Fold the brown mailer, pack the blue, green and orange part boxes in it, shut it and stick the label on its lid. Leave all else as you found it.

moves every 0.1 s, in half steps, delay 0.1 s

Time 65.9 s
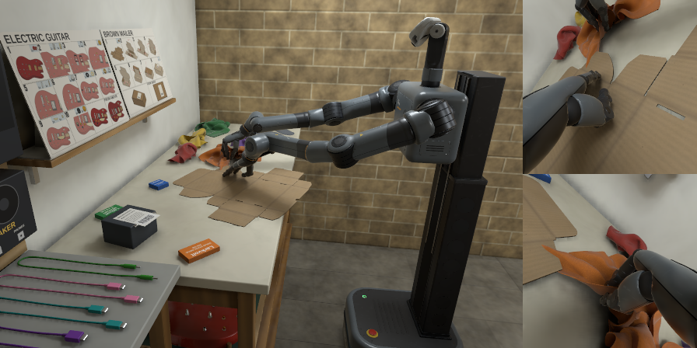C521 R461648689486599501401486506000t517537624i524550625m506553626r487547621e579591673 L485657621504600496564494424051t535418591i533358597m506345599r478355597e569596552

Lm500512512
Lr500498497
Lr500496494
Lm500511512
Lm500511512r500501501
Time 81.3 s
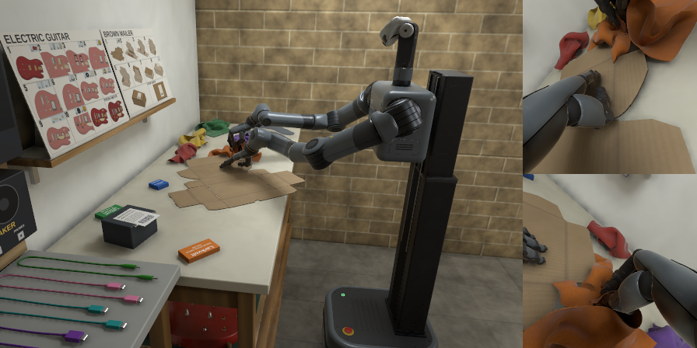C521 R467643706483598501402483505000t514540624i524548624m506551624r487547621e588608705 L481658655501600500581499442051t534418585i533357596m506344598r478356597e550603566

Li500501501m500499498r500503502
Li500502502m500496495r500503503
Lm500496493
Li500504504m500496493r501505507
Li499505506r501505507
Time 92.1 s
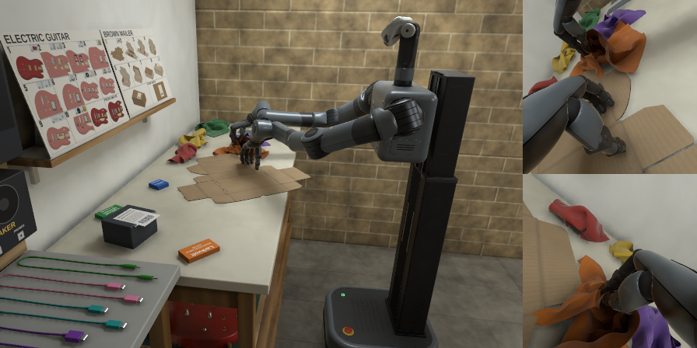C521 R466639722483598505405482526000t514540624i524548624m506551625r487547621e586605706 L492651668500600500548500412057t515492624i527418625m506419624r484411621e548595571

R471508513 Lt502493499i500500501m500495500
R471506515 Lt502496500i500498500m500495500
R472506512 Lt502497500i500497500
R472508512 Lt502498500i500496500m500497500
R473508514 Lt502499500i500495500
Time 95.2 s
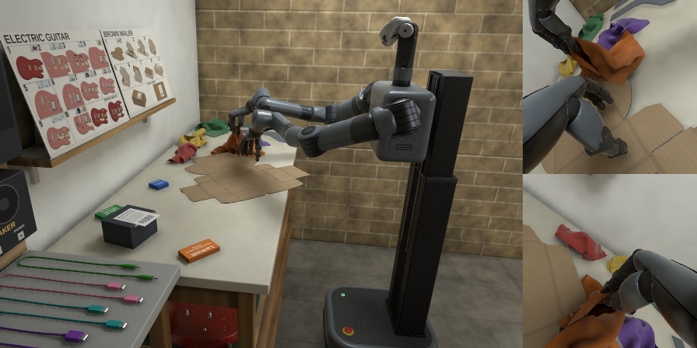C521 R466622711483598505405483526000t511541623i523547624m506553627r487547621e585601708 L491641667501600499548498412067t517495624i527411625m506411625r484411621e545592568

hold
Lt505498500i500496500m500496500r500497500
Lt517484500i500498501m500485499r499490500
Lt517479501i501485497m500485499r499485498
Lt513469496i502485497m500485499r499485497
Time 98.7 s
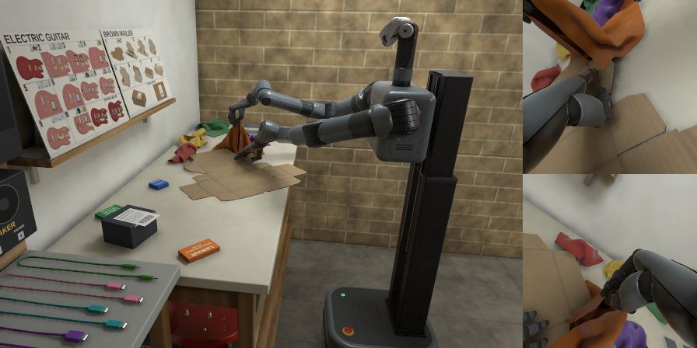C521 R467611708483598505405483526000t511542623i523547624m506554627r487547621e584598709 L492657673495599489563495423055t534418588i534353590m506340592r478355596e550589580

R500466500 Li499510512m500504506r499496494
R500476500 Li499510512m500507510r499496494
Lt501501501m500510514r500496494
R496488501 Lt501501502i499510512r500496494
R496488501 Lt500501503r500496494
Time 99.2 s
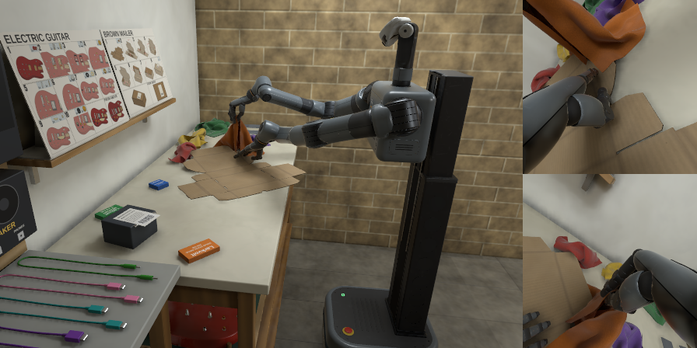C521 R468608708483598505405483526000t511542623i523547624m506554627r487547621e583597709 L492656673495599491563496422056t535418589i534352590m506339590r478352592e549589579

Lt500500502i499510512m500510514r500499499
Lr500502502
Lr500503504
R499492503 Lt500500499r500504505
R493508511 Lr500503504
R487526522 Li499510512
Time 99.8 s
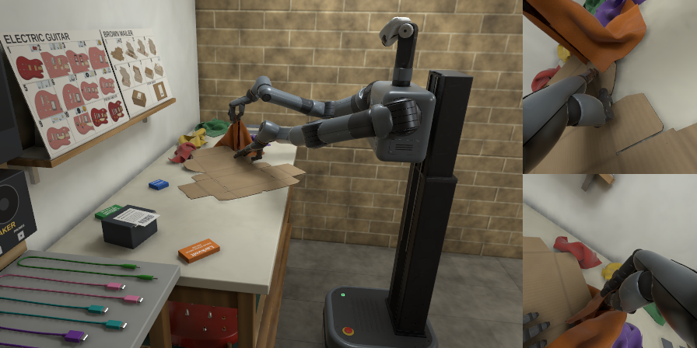C521 R467609709483598505405482526000t511542623i523547624m506554627r487547621e583597709 L492656673495599491563496422056t535418590i534353590m506339591r478354595e549589579

R484538527 Lr500503504
R486540526 Li499510512m500510514r500504504
R488544526 Li499510512
R491554529 L507520485i499510512r500502501
R510562541 L507506483i499510512m500511514r500502501e500484511
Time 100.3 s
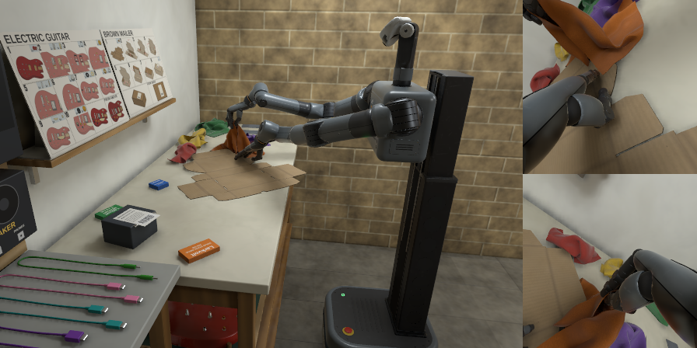C521 R464619717483598505405482526000t511542623i523547624m506554627r487547621e582599707 L492656673496599489563494422054t535419590i534354593m506341593r478357597e550588581

R533574552 L508490480t500500501i499510511r500501501e489470498
R552570551499496496500 L508478480i499506507r500499500e485464495
R565556540499492496500 L509472484t500500501i500497497e486462497
R573546520498486494500 L510466488t500500501i501495494m500503503r500499499e488466491
R580542505499482490500 L511460490496500495500t500500501i501495495m500497496e486472486
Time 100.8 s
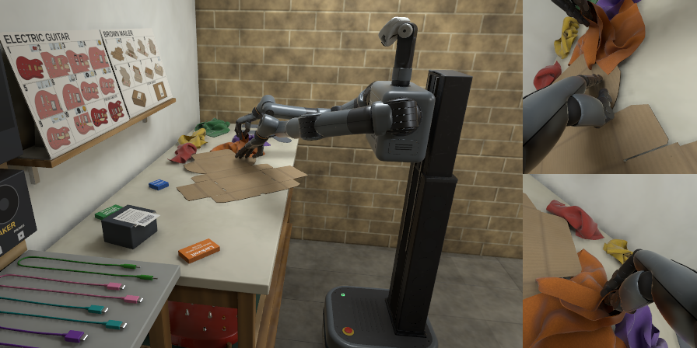C521 R478636728486599503403485520000t511542623i523547624m506554627r487547621e598603713 L494649669500599484563488423047t535419591i533359599m506351606r478356598e545580576

R585534493499482490500 L515460488500500494500t500500501i501496494m500497495
R585530482497484491500e577488525 L521464486502500493500m500498497
R581524482497488492500 L525470487504500492500i500500499
R573520484498490494500 L529474485504498492500m500499500
R558514496 L531478485506498492500t500500499
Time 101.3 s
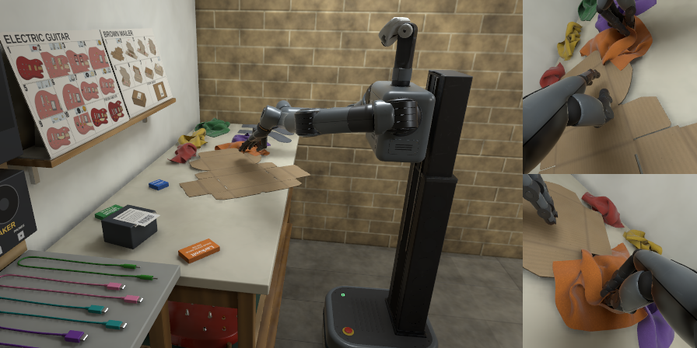C521 R500643724492600501401492506000t511542623i523547624m506554627r487547621e618600719 L500640666505599486563486423050t535419592i533357595m506347601r478356597e540576568

R541510507 L529480485506498492500
R521506505 L516488492i500500501
Lm500500499
hold
L500500500m500500499
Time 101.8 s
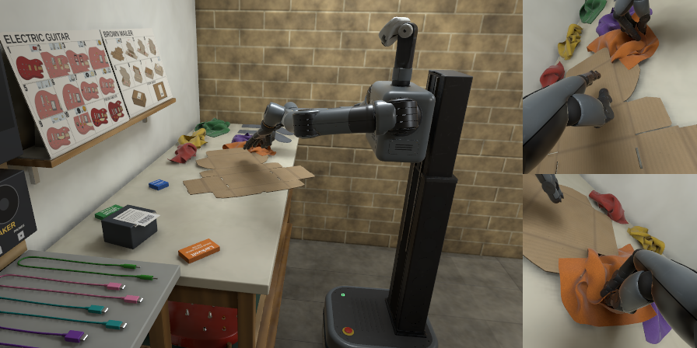C521 R506645725492600500400492506000t510542623i523547624m506554627r487547621e624600720 L504637664509599489563486424050t535419591i533357596m506347601r478356597e539575563

hold
Lt500500501
hold
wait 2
L542506521502506495500
L581512543505510490500e507508521
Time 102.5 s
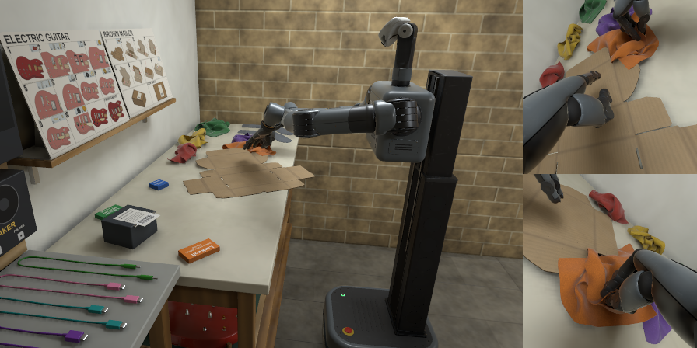C521 R506645725493600500400493506000t510542623i523547624m506554627r487547621e623600720 L505637664509599489563486423050t535419592i533357597m506347601r478356597e539576564

L597514552505512490500
L594514554503512490500
L589520553503510490500t500500499
R500500500 L577528549503508490500
L551548541e522516539
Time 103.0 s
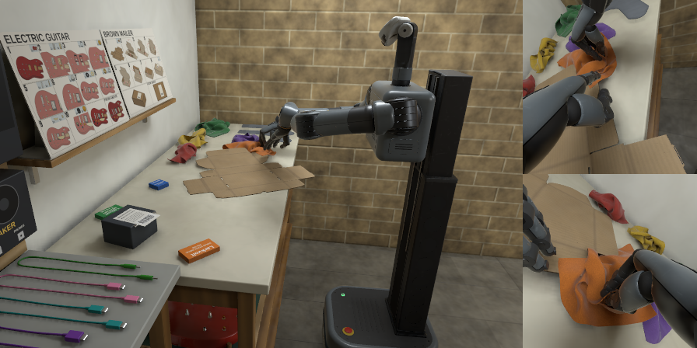C521 R506645725493600500400493506000t510542623i523547624m506554627r487547621e623599720 L530642679518598491552483417050t535419592i533357597m506347601r478356597e544581574

L520560531501502497500e520502538
L495548515e511488524
L478528499e501484510
L471510489t500500501e496488499
L467500486m500501502
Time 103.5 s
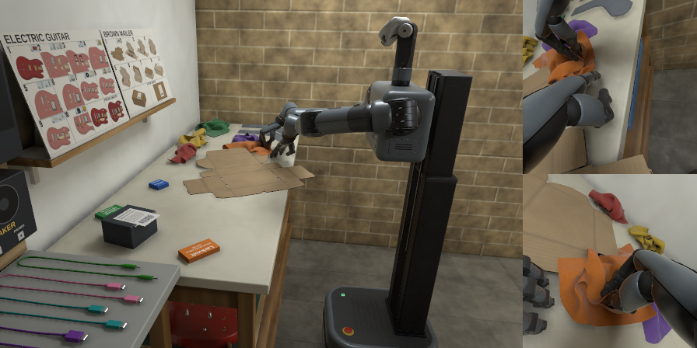C521 R506645725493600500400493506000t510542623i523547624m506554627r487547621e624600720 L532653684520598492550483415051t535419591i533357597m506346600r478356597e546579580

L467494491m500503504
L470486498m500504506r500499500
L479478506m500504505e501478510
L484472510m500500501r500498499e502466518
L484472508m500498498e502474512
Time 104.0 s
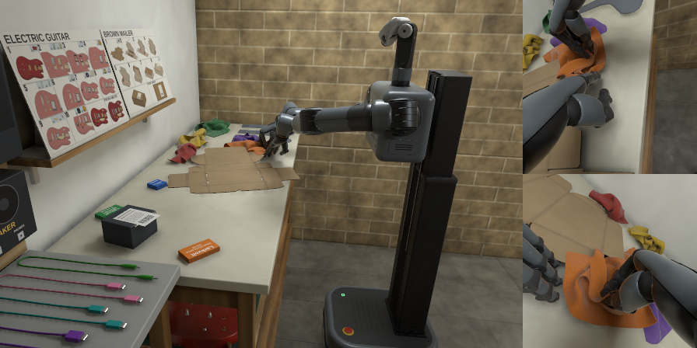C521 R506645725493600500400493506000t510542623i523547624m506554627r487547621e623599720 L525650683520598491550482415049t535419592i533357597m506350605r478356598e546574581

L478478504t500500499m500497496r500496495
L475484501m500496495r500497496
L471486497m500496495
L471488497m500495494r500501501
L475490496m500498497r500502503
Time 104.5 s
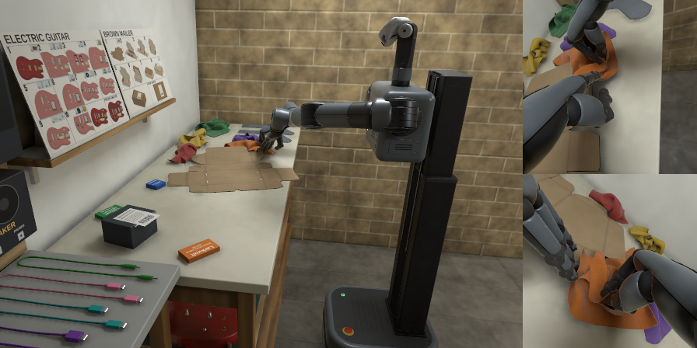C521 R506645725493600500400493506000t510542623i523547624m506554627r487547621e624599720 L518645684520598491551482416051t535419591i533357597m506346601r478353594e547573583

L485494499r500503503
Lm500501502r500502502
L500500500t500500501m500502502
hold
Lm500498498
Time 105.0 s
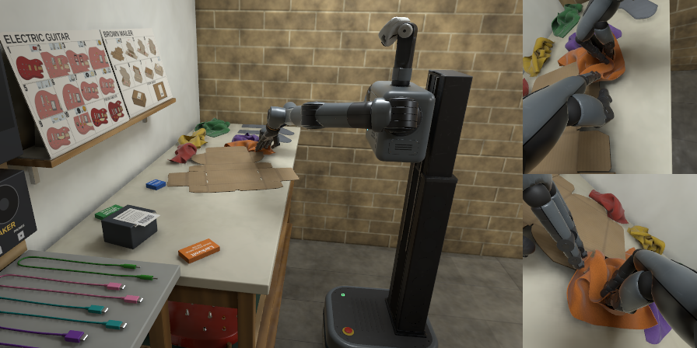C521 R506645725493600500400493506000t510542623i523547624m506554627r487547621e624599720 L515644684520598491551482416050t535419592i533357597m506347602r478356597e547573583

Lm500495494
hold
Lm500498497
Lm500501500
Lt500500499m500502502
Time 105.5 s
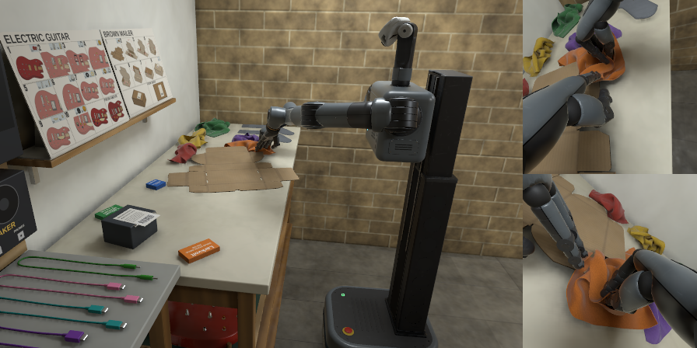C521 R506645725493600500400493506000t510542623i523547624m506554627r487547621e624599720 L515644684520598491551482416051t535419592i533357597m506345599r478356597e547573583

Lm500502502
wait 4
Lm500500501
Lt500500501
hold
Lm500500499
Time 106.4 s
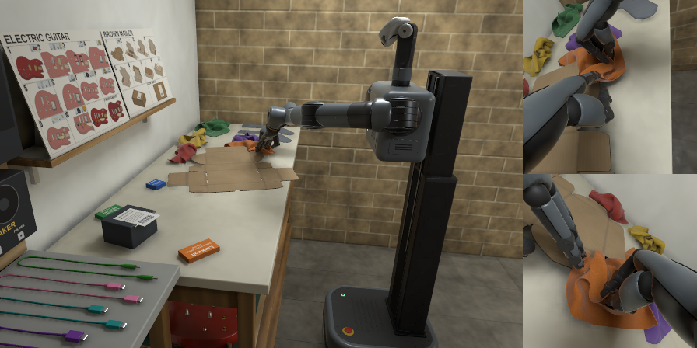C521 R506645725493600500400493506000t510542623i523547624m506554627r487547621e624599720 L515644684520598491551482416051t535419592i533357597m506346601r478356597e547573583

Lm500499498
Lm500498497
Lm500496495
hold
hold
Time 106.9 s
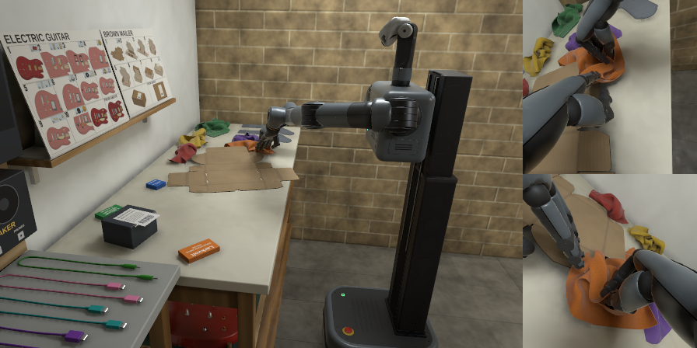C521 R506645725493600500400493506000t510542623i523546624m506554627r487547621e624599720 L515644684520598491551482416051t535419592i533357597m506346601r478356597e547573583

Lt500500499m500499499
hold
hold
L498476488m500501501
L496438470501498502500
L480436445499494503500m500501501e464452441
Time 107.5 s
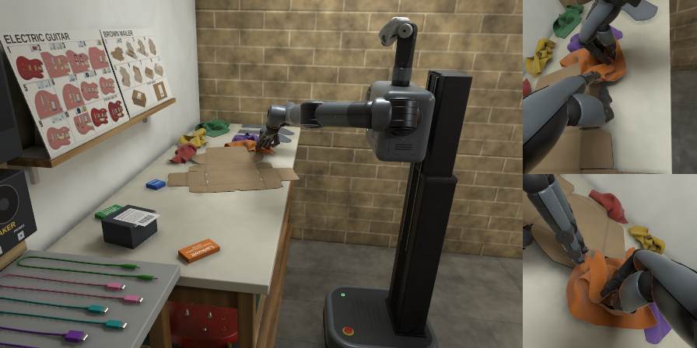C521 R506645725493600500400493506000t510542623i523546624m506554627r487547621e624599720 L515637681519598492551483416051t535419591i533357597m506345600r478356597e544569578

L464466424497490503500m500502502e468466429
L452490413497488503500t500500501e472482423
L449498410494486502500m500501501e476482428
L449496410494486502500
L449494410495488504500
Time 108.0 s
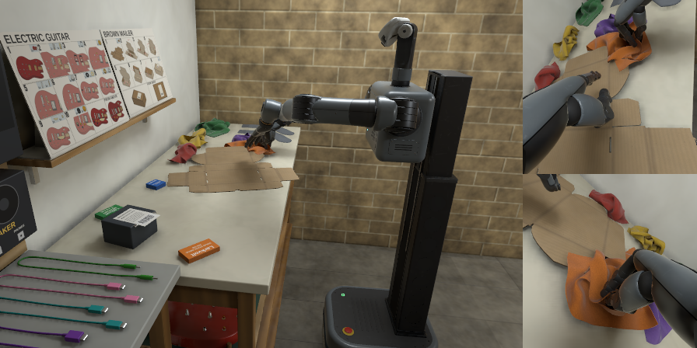C521 R506645725493600500400493506000t510542623i523546624m506554627r487547621e624600720 L502632658516598491562483423050t535419592i533357597m506347602r478356597e537562558

L450498409495488504500
L449498410495488504500e497486437
L449498410495486504500e499486443
L447496413497486503500t500500499e501492444
L445504418499480503500e504494452
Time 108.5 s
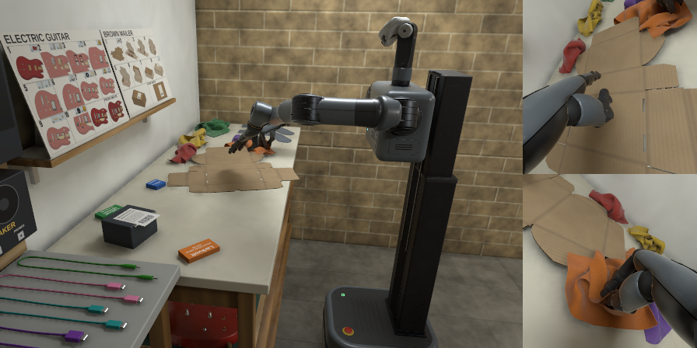C521 R506645725493600500400493506000t510542623i523546624m506554627r487547621e624599720 L488632633514599489571483432050t535419592i533357597m506347602r478356597e536560540

L439512424500472500500
L435516432500468500500
L435522436502466499500
L435524438502466499500
L435522438502466499500
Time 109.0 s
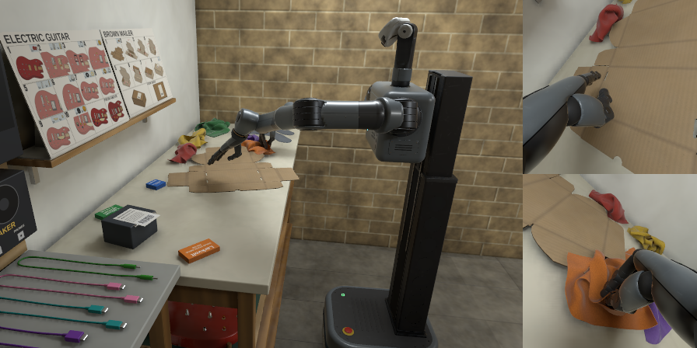C521 R506645725493600500400493506000t510542623i523546624m506554627r487547621e624600720 L470637614516599495588483456050t535419591i533357597m506347602r478356597e536563534

L435522438504464499500t500500501
L436524440504464499500e498516507
L443536448502470499500e496520518
L453556464500480500500
L467564478500490500500
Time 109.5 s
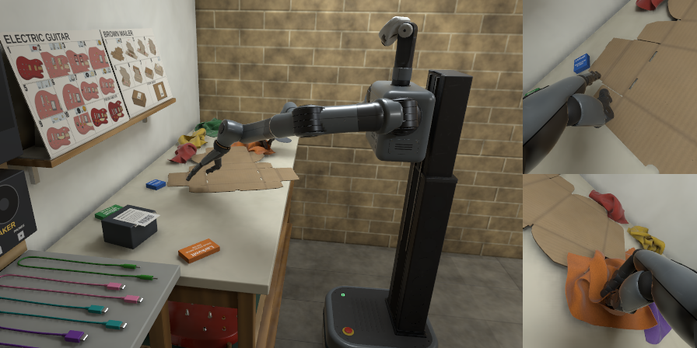C521 R506645725493600500400493506000t510542623i523546624m506554627r487547621e624599720 L454647599519598502597482483050t535419592i533357597m506347602r478356597e536569537

L485558493501496502500
R505498496500494500500 L500536500
R514498486500482500500 L510514503t500500499
R519500481500476500500 L516508503m500503503
R519502481499476498500 L516506503m500506507
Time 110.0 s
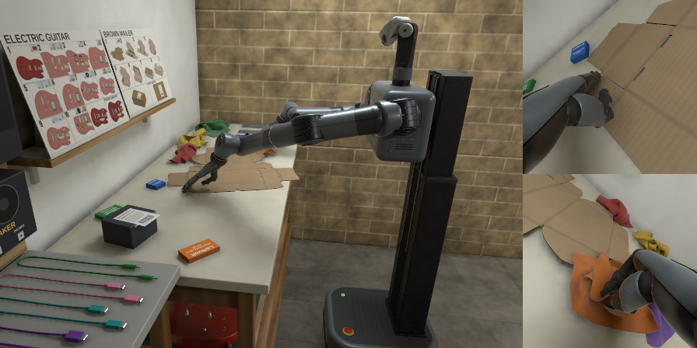C521 R508645722492600500400492494000t510542623i523546624m506554627r487547621e626597721 L453654598517599503598484485051t535419591i533357597m506344598r478356597e537574538

R527502480499474498500 L519504506m500509510
R541500479499474498500 L526504512m500509511
R551500477499474498500 L529504515m500510511
R553500477501472497500 L531506516m500511511
R551500477501472497500 L532508518t500500501m500508508e497494499
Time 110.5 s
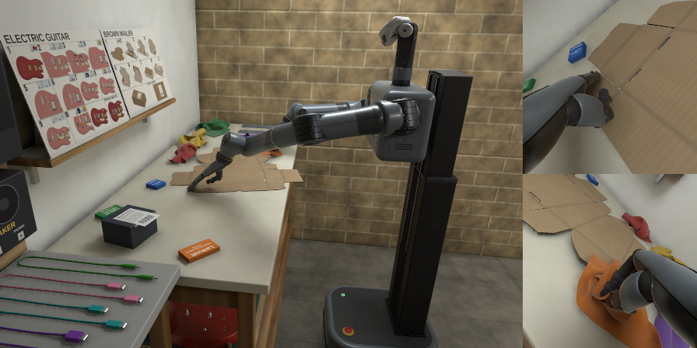C521 R520645716494600499405494470000t510542622i523546623m506555627r487547621e634592722 L459654601515599503598485486050t535419591i533357597m506348602r478356597e537573535

R549502478499474496500 L530508519m500506506e498492501
R549502478499474496500 L529508517
R551500477499472498500 L531508516500500494500m500505505
R551500477499472498500 L532508518m500505504
R551502477501474496500 L532508518m500504504
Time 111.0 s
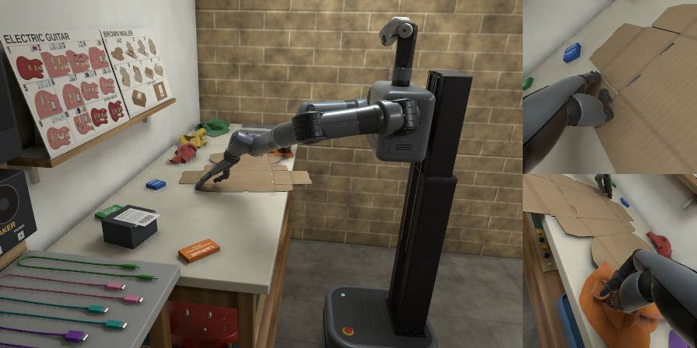C521 R534645710495600498416495446000t510542622i523546623m506555627r487547621e644589721 L465654605515599503598485487050t535419592i533357597m506347601r478356597e537572534

R552502479501474496500 L531506516m500505505
R556502484499476498500 L531506516t500500499m500505506
R557502486499478498500 L531506516m500505507
R557502488501478497500 L531506516m500505506r500501501
R557502488501476497500 L531506516m500506507r500501502
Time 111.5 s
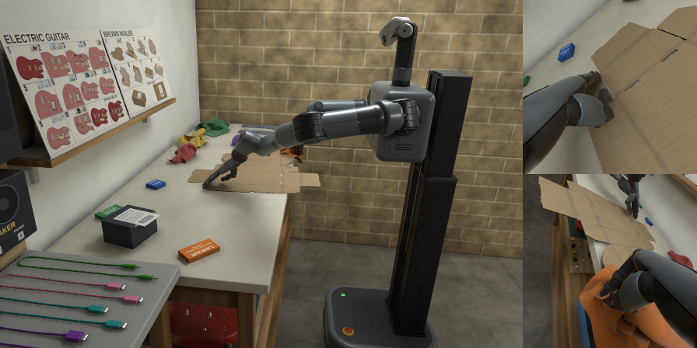C521 R550645705497600499430497428000t509543622i523546623m506555627r487547621e654589717 L472654609516599503598485487051t535419591i533357597m506346600r478355596e537572533

R557502486501476496500 L531506516498504494500m500507508r500502502
R557502486501478496500 L531506514m500507507r500502502
R557502486501478497500 L531506514m500506506r500501501e499496503
R557502486501476497500 L533508514t500500501m500503503r500501501e499496503
R555502489501478497500 L533508514501504496500m500504504r500501500e500498500
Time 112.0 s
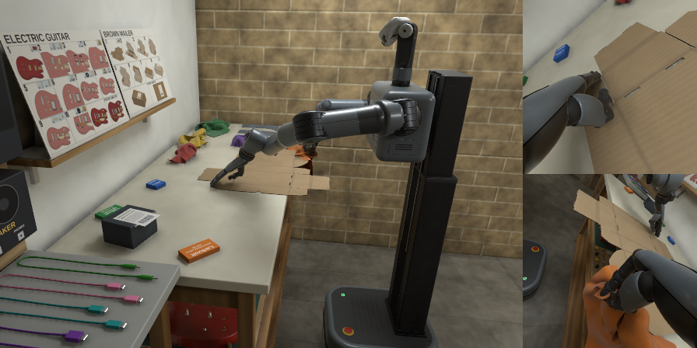C521 R566646701499600500448499415000t509543622i523545623m506555627r487547621e663588713 L479654613516599503598485486050t535419591i533357597m506346600r478356597e537571533

R540502492499484498500 L526506512m500505505r500501500
R518502496499492498500 L513506506500502494500m500507507r500500499
Lm500507507r500499499
Lm500507508
hold
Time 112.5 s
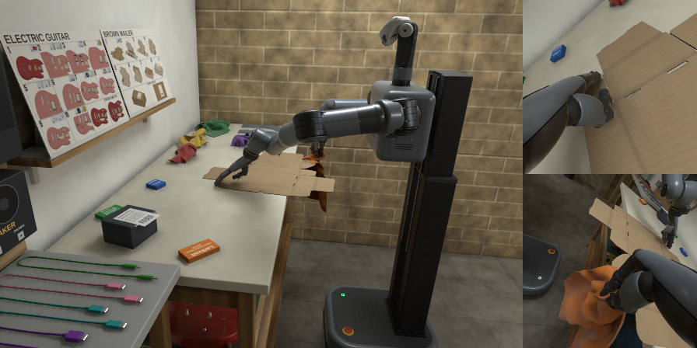C521 R572646700500600500454500411000t509543622i523545623m506555627r487547621e666587711 L482654615516599503598485485050t535419592i533357597m506347601r478356597e537571532

Lt500500499m500505506
Lm500505506
hold
hold
hold
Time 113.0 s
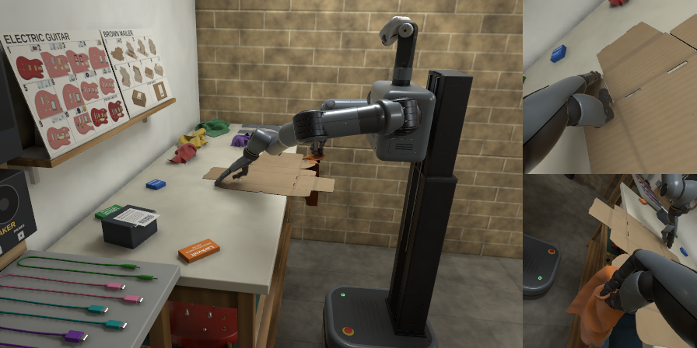C521 R572646700500600500454500411000t509543622i523545623m506555627r487547621e666587711 L482654615516599503598485485050t535419591i533357597m506347601r478356597e537571532

Lm500506507
Lm500507507
Lt500500501m500505506
Lm500502502
Lm500502501
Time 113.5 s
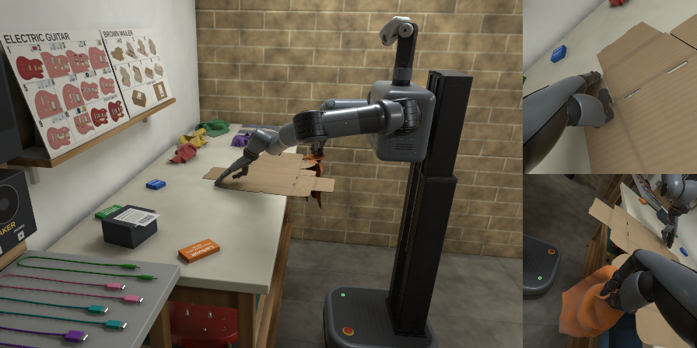C521 R572646700500600500454500411000t509543622i523545623m506555627r487547621e666587711 L482654615516599503598485485050t535419592i533357597m506347601r478356597e537571532

Lm500498496
Lm500499498
Lm500502502
Lm500505507r500502503
R498498501500502500500 L505494502i500499498m500505507r501504506
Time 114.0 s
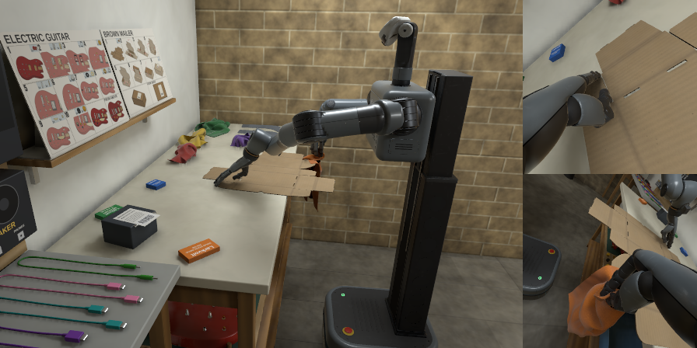C521 R571646700500600500454500411000t509543622i523545623m506555627r487547621e666587711 L482655615516599503598484485051t535419592i533357597m506345598r478356596e537571533

R495496510500506500500 L509456507499504498500t500500499i500500499
R493492517500510500500 L521428518500508500500i500501500m500506507
R494490519500512500500 L554442538499514504500i500500501m500501502r500499499e497466499
R495490521500512500500 L583474553499520509500m500499498r500496495e498484507
R495490521500514500500 L594490560500524511500m500497497e497496514
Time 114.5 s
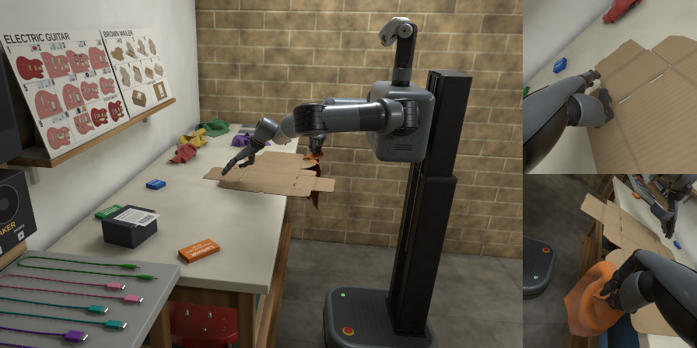C521 R570644704500600500447500415000t509543622i523545623m506555627r487547621e666587711 L493643622513599501596488475049t535419591i533356596m506349605r478358600e537565532

R492492520500514500500 L594494562501524510500m500498497r500496495e497498520
R492492520500512500500 L594496560502524512500i500499498r499496494
R492490520500512500500 L592494561500522513500m500498498
R492492518500512500500 L588496566499522509500i500498497m500495494
R492494518503512501500 L579496573500522506500t500500501i500497496m500495494r500497496e498508558
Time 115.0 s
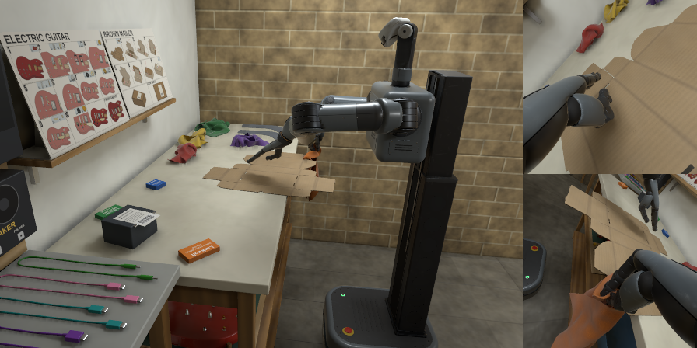C521 R568642710500600499437500423000t509543622i523545623m506555627r487547621e666588711 L518641640502600500589498454050t535419591i533358598m506347602r478356597e536566541

R490494519503512501500 L570500583501518504500e500506572
R491494516500512500500 L561502588503516503500e504508577
R491494516500514500500 L556502592503516501500e510516581
R489492517500514500500 L553500594503516501500m500501500e516514586
R489492517500512500500 L555502593501516502500e522510586
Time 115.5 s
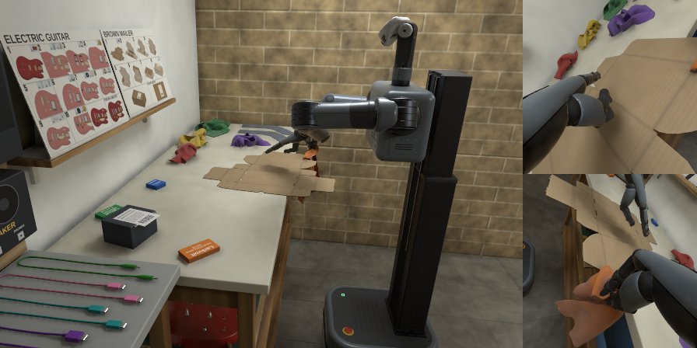C521 R565640715500600500427500431000t509543622i523545623m506555627r487547621e666587711 L535641665499600501580502440052t535419592i533356596m506345599r478354596e538569562

R489494517500512500500 L555502593503516501500t500500499m500502502e527510582
R488494515500512500500 L553500596503516503500
R490494512501512502500 L549500584503514503500
R494496508 L530500547503508501500m500501501
L507498513
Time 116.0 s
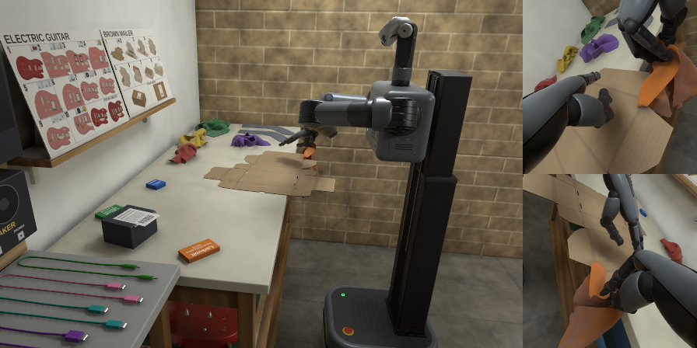C521 R562639719499600500421499439000t509543622i523546623m506555627r487547621e665587712 L548642687497600502572503430051t535419591i533356596m506347601r478354596e546572582

hold
hold
Lt500500501
hold
R503500501
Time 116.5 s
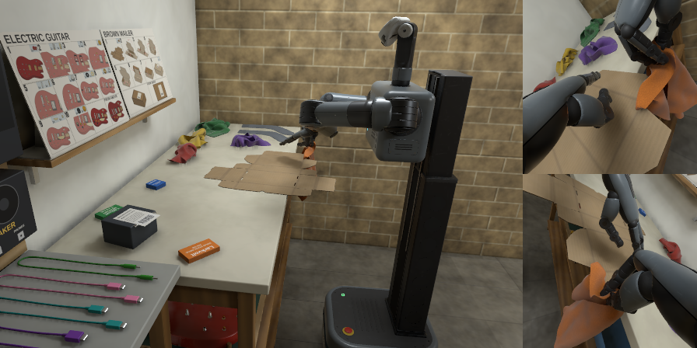C521 R562639719499600500421499439000t509543622i523546623m506555627r487547621e665587712 L548642687497600503572504430051t535419592i533356595m506347601r478354595e546572581

R504500499
hold
L500500500
hold
Lt500500499
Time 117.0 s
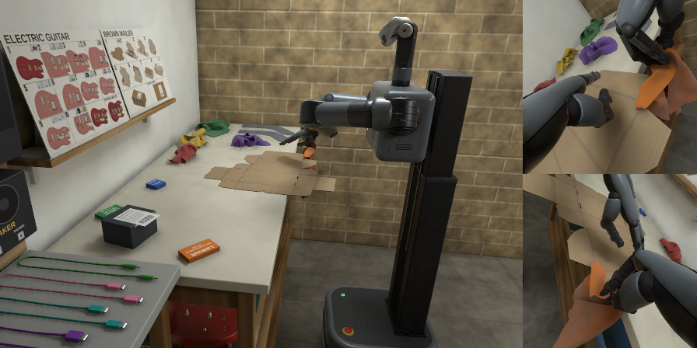C521 R563639718499600500421500439000t509543622i523546623m506555627r487547621e665588711 L548642687497600503572504430051t535419592i533356595m506347601r478354595e546572581

hold
Lt496524520i497525520m500535522r503531522
Lt485573533i495546529m500559524r505548525
Lt487574530i496539524m500548517r504541520
Lt487559514i498520511m500517504r501514505
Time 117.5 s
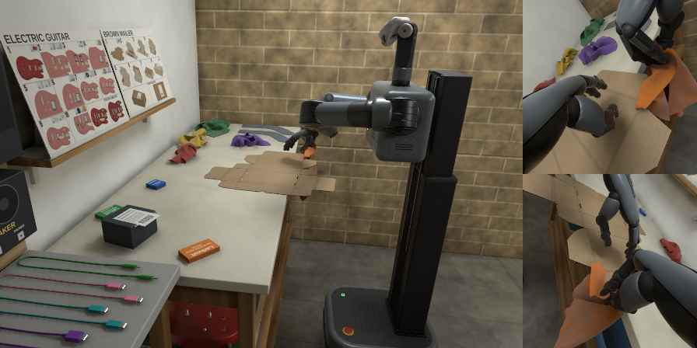C521 R563639718499600500421500439000t509543622i523546623m506555627r487547621e665588711 L548642687497600503572504430061t525473624i529393622m506398625r482396620e546572582

Lt492536499i500500502m500495500r500497501
Lt495520497i500498500
Lt498514496i500498499
Lt499508498
Li500497499
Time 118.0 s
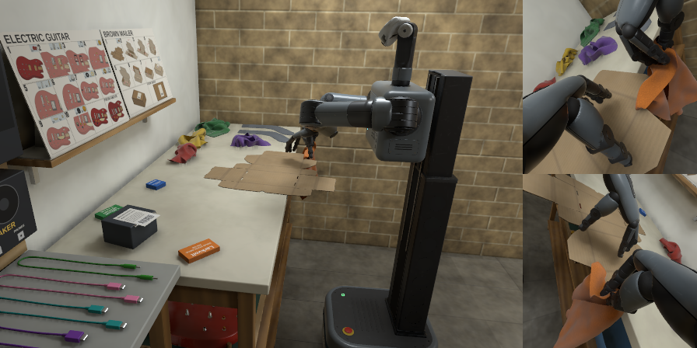C521 R563639718499600500421500439000t509543622i523546623m506555627r487547621e665588711 L548642687497600503572504430096t517511622i529397625m506393625r482393621e546572582

hold
hold
hold
hold
hold
